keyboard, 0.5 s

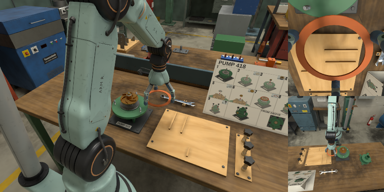R 57 496 637, 1 100 1, 81 -1 58, 124, tips 0 -73 148, 60 34 148, -61 34 148. Base. Camera 653, -1 61 79, 100 2 0

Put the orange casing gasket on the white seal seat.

> a114 r33 w27 q22 x15
